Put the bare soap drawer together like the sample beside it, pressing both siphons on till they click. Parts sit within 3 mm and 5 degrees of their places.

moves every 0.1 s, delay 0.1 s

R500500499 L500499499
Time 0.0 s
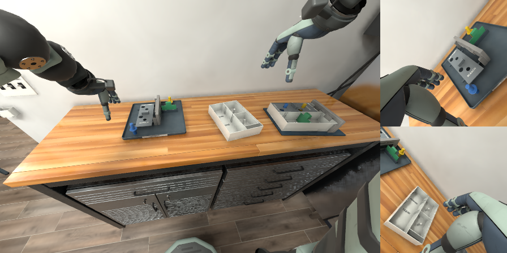C544 R556532336500600500484500599081t513490603i518589604m503590605r489590602e542506256 L435563338500600501514501401081t513510603i518411604m503411605r489410602e410521254 E492543

R501497499 L500497499
R501491498e501491501 L501491498e500492501
R501483498e499483501 L501483498e500483501
R500476498e501479502 L500476498e501478501
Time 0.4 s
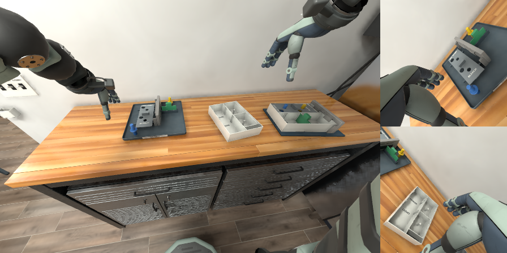C544 R556531336500600499484501599081t513490603i518589604m503590605r489590602e542507256 L435563338500600501514501401081t513510603i518411604m503411605r489410602e410522253 E492543

R500474498e505479502 L500474498e503478501
R500476499e504480502 L501476499e502479501
R501480499e501480502 L501479499e501480502
R501481499e500480502 L500480500e500480502
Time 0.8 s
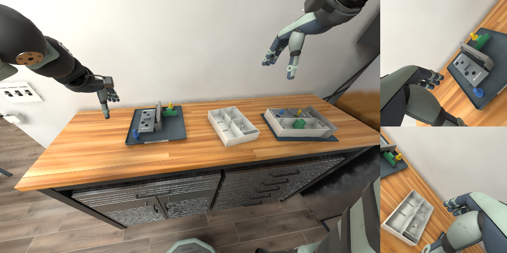C544 R556530336500600500484500599081t513490603i518589604m503590605r489590602e543506257 L435561338500600501514501401081t513510603i518411604m503411605r489410602e411521254 E492543

R500480499e499480501 L500480499e500480502
R500483498e496480501 L500484498e499481502
R500490498e494486502 L500491498e498487502
hold
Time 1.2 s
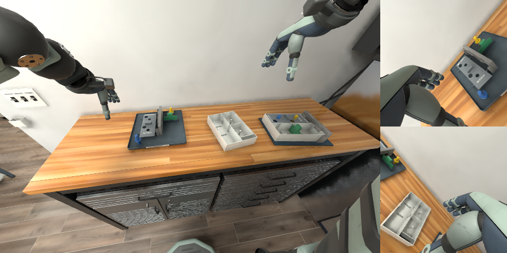C544 R556532336500600500484500599081t513490603i518589604m503590605r489590602e542506257 L435563338500600501514501401081t513510603i518411604m503411605r489410602e410521254 E492543

hold
L501499499
hold
hold
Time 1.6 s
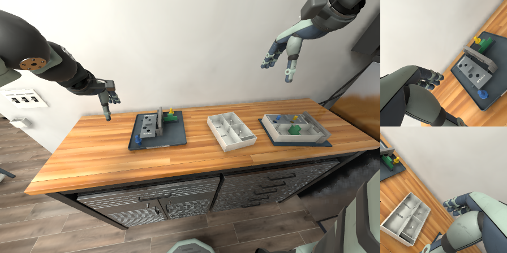C544 R556532336500600500484501599081t513490603i518589604m503590605r489590602e542506256 L435563338500600501514501401081t513510603i518411604m503411605r489410602e410521253 E492543

L501500499
L502506503500498500500
L503515509499495500500e512498509
L505524515497491499500e520495513
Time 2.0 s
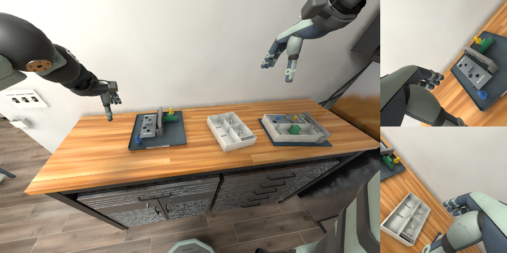C544 R556532336500600500484500599081t513490603i518589604m503590605r489590602e542506257 L435565340500600500517500401081t513510603i518411604m503411605r489410602e410521255 E492543

L505532519497488499500e525495517
R502500499 L503538520498486500500e529496519
L498540518499485500500e533498519
L493539516500484500500e534500519
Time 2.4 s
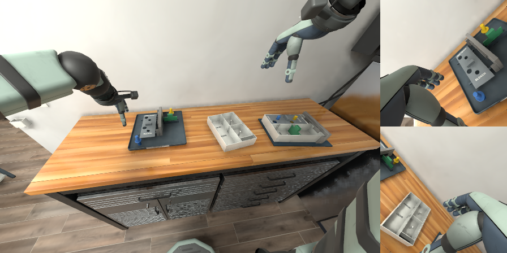C544 R556532336500600500484501599081t513490603i518589604m503590605r489590602e541506256 L436583349501600496538496407081t513510603i518411604m503411605r489410602e424519263 E492543

L490534513501485501500e534502518
L488528510502486501500e532503516
L487522507503487501500e529504513
L489515505503490501500e523504510
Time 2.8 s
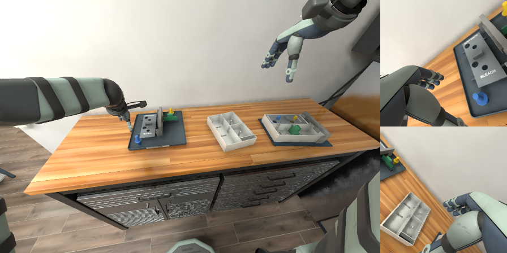C544 R556532336500600500484500599081t513490603i518589604m503590605r489590602e542506256 L432595354501600497555497416081t513510603i518411604m503411605r489410602e435519268 E492543

L492508503502493501500e516504508
L495503501e509503505
hold
hold
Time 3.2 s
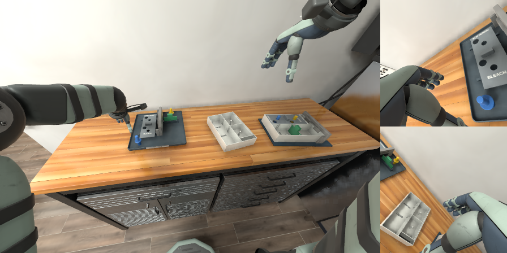C544 R556532336500600500484500599081t513490603i518589604m503590605r489590602e541506256 L429599356500600500562500421081t513510603i518411604m503411605r489410602e443520271 E492543

hold
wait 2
L500499497
hold
hold
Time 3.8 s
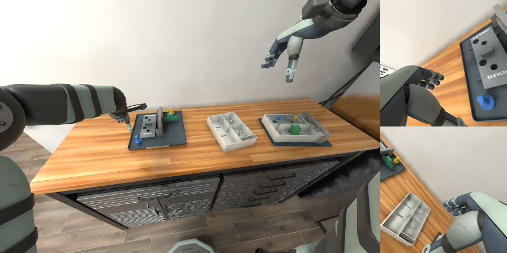C544 R556532336500600500484500599081t513490603i518589604m503590605r489590602e542506256 L429599356500600500562500421081t513510603i518411604m503411605r489410602e443520271 E492543

L500503499t500499500i500501500m500501500r500501500
L500508499t500496501i500504501m500504500r500504500
L500510499t500493501i500507501m500508500r500508500
L500510499t500491501i500509501m500510500r500510500
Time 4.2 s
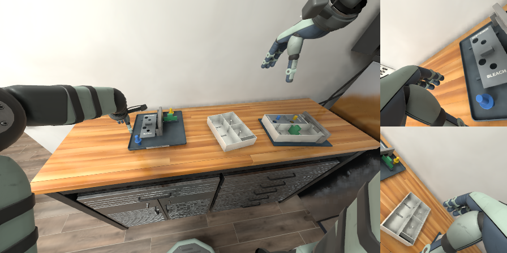C544 R556532336500600500484500599081t513490603i518589604m503590605r489590602e542506256 L429601356500600500562500421081t513508604i518414605m503413605r490413602e442521272 E492543

L500509498501499500500t500489500i500510500m500511500r500511500
L500509498t500489500i500510500m500511500r500511500
L500510498500500500500t500489500i500511500m500511500r500511500
L500510498t500489500i500511500m500511500r500511500
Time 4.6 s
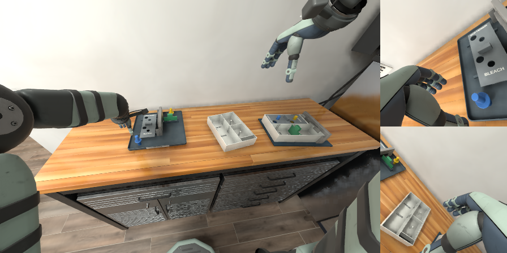C544 R556532336500600500484501599081t513490603i518589604m503590605r489590602e542506256 L429605356500600500562500422060t513497605i518425605m503424605r490424602e442522273 E492543

L499509499t500494500i500504500m500505500r500505500
L499509499t500496500i500504500m500505500r500505500
L500510499t500501500i500501500m500501500
L500509499t500489498i500508499m500504499
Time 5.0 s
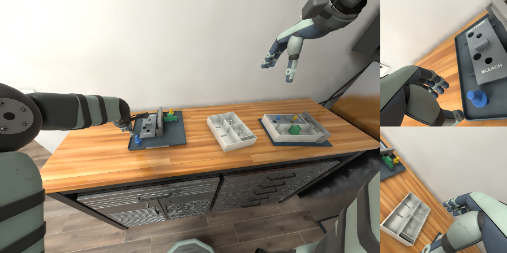C544 R556532336500600500484500599081t513490603i518589604m503590605r489590602e542506256 L429610356500600500562500422042t513488605i518433606m503434605r490434602e442524275 E492543

Lt500499500i500502500m500501500
L500501498t500496500i500503500m500502500
Lt500503500i500498500m500500501
Lt500501500
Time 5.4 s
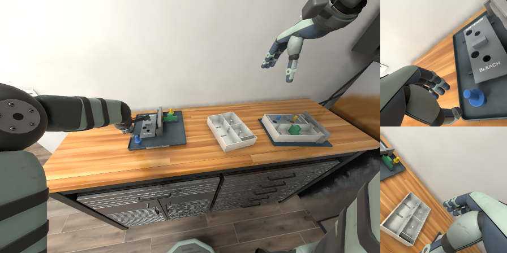C544 R556532336500600500484501599081t513490603i518589604m503590605r489590602e542506256 L429612356500600500562500422034t513484604i518438605m503436605r490436602e442525276 E492543

L501500499t500499500i500502500m500502500r500502500
L504504503t500498500i500502500m500501499r500503500
L508510507t500493499i500504499m500502499
L508515508t500499500i500501500m500502500
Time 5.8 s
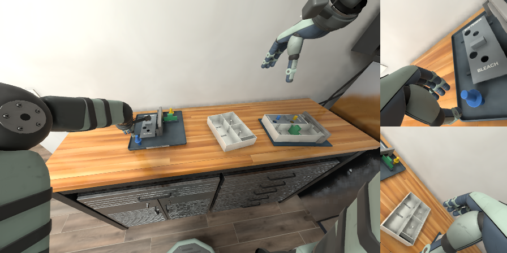C544 R556532336500600500484500599081t513490603i518589604m503590605r489590602e542506256 L431614358500600500562500422031t513482604i518439605m504438605r490438602e443527279 E492543

L507517506t500497500i500502500
L504517503t500502501i500499501m500500501
L501516500m500501500
L499513498i500499500m499500500
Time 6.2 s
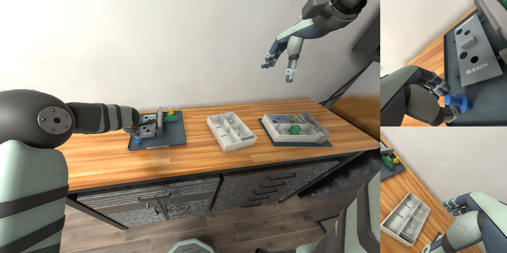C544 R556532336500600500484501599081t513490603i518589604m503590605r489590602e541506256 L433622359500600500562500422030t513482604i518440606m504439606r490439602e444532282 E492543

L499510498m500501500
hold
L500501499
Lt500498500i500501500m500502500r500502500
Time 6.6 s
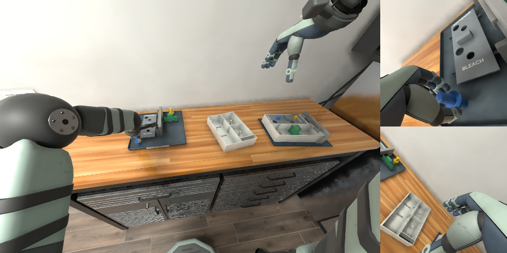C544 R556532336500600500484500599081t513490603i518589604m503590605r489590602e542506256 L433625359500600500562500422030t513482605i518440605m503440606r490439602e444534284 E492543

Lt500494500i500505500m500505500r500505500
Lm500506500r500505500
Lt500495500i500505500m500506500r500505500
Lt500495500i500505500m500506500r500505500
Lt500496500i500505500m500506500r500505500
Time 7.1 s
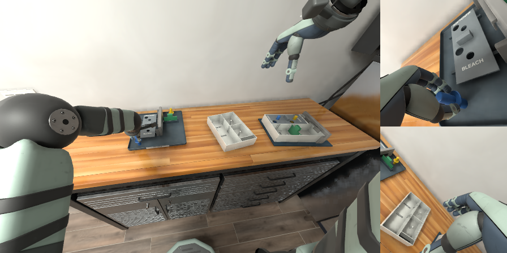C544 R556532336500600500484500599081t513490603i518589604m503590605r489590602e542506256 L433625359500600500562500422017t513476605i518446605m503447606r490445602e444534284 E492543

Lt500495500i500505500m500506500r500505500
Lt500495500i500505500m500506500r500505500
Lt500500499i500505500m500500499r500505500
Li500505500r500505500
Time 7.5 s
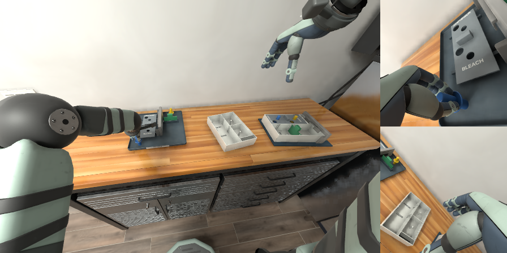C544 R556532336500600500484500599081t513490603i518589604m503590605r489590602e542506256 L433625360500600500562500422011t513474605i518451606m503451607r490451602e444534284 E492543

Lt500492498i500502499m500504498r500506500
Lt501485496i500504498m500506498
L500498498t501487497i500502498m500505499
L500489498t501488497i500504498m501505498
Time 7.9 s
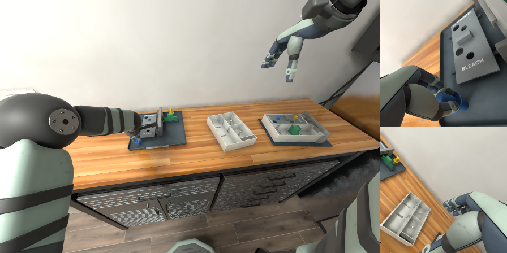C544 R556532336500600500484500599081t513490603i518589604m503590605r489590602e542506256 L433625359500600500562500422009t513472605i518451605m503451606r490457602e444533284 E492543

L500479499i499506498m501506498
L500471499t500489497m501507497
L500467499
L499465499
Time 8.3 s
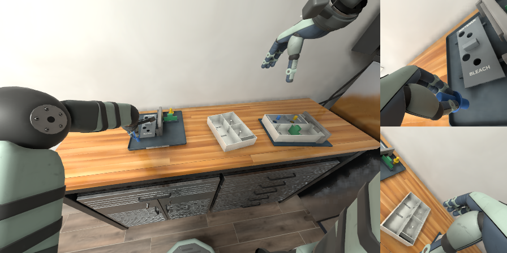C544 R556532336500600500484500599081t513490603i518589604m503590605r489590602e542506256 L433614359500600500562500422009t513472605i517451605m504451606r490457602e444528279 E492543

L499466499
L500472499
L500480499
L500489499
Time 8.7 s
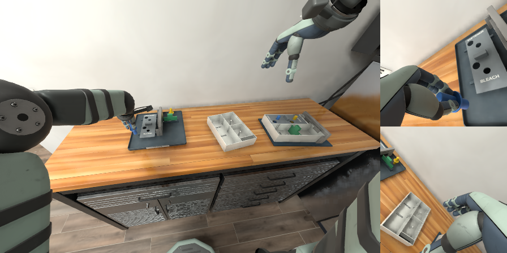C544 R556532336500600500484500599081t513490603i518589604m503590605r489590602e542506256 L433602360500600500562500422009t513472605i517451605m504451606r490457602e445523275 E492543

hold
hold
hold
B501497494
B504491483
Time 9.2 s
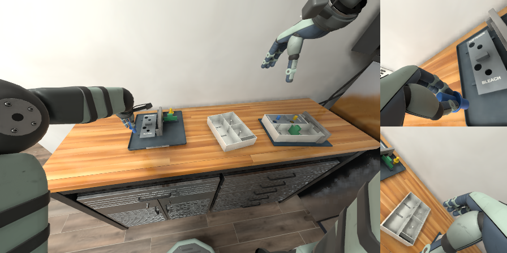C544 R556532336500600500484501599081t513490603i518589604m503590605r489590602e542506256 L433601360500600500562500422009t513472605i517451605m504451606r490457602e445523274 E492543

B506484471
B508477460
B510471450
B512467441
